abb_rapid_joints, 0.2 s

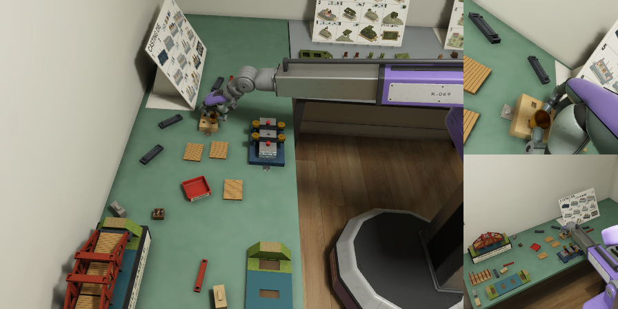R joints 13 78 271 -4 -41 6, 877 -185 40, 0 -1 -100, 95 -30 0, 7, tips 18 28 104, 18 66 105, 7 32 79, -8 29 71, -17 31 62. Torso joints 702. Base. Camera 758 807 975, 3 -66 -75, -100 -7 2
MoveAbsJ [13.1,77.7,270.6,-4.2,-40.5,6.4], vmax, fine, tool0;
g_MoveTo 6.6;
Set_thumb [18.0,27.7,104.0];
Set_index [17.7,66.3,105.2];
Set_middle [6.9,32.5,79.0];
Set_ring [-8.4,29.5,71.4];
Set_little [-16.7,30.6,61.8];
Set_torso [701.6];
Set_base [0.0,0.0,0.0];

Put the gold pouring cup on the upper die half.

MoveAbsJ [13.1,79.3,263.2,-3.6,-42.2,5.4], vmax, fine, tool0;
g_MoveTo 0.0;
Set_thumb [18.2,30.5,102.6];
Set_index [18.9,61.7,102.7];
Set_middle [6.8,31.9,76.1];
Set_ring [-8.5,28.8,68.3];
Set_little [-15.9,31.2,60.0];
